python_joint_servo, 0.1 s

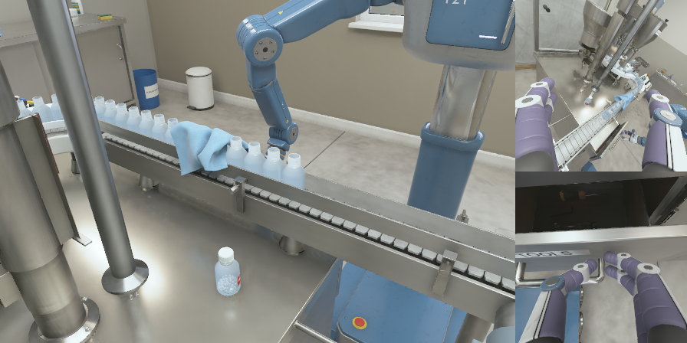R joints 68 40 95 142 -67 -94, 333 -430 177, 63 0 -77, 0 -100 0, 9, tips 0 -14 145, 12 12 146, -12 13 147. L joints 167 12 126 99 -47 -27, 562 81 786, 57 -77 -29, -65 -64 41, 126, tips 0 75 145, 12 -74 147, -12 -74 147. Torso joints 845. Camera 1087 100 849, -70 -49 -52, -56 83 -2
right.servo_j([1.186, 0.692, 1.666, 2.477, -1.162, -1.635])
right.gripper.move(0.009)
right.move_thumb(0.000, -0.014, 0.145)
right.move_index(0.012, 0.012, 0.146)
right.move_middle(-0.012, 0.013, 0.147)
left.servo_j([2.912, 0.218, 2.196, 1.735, -0.813, -0.475])
left.gripper.move(0.126)
left.move_thumb(0.000, 0.075, 0.145)
left.move_index(0.012, -0.074, 0.147)
left.move_middle(-0.012, -0.074, 0.147)
torso.move(0.845)

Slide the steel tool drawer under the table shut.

right.servo_j([1.194, 0.640, 1.595, 2.509, -1.164, -1.583])
right.gripper.move(0.010)
right.move_index(0.012, 0.013, 0.147)
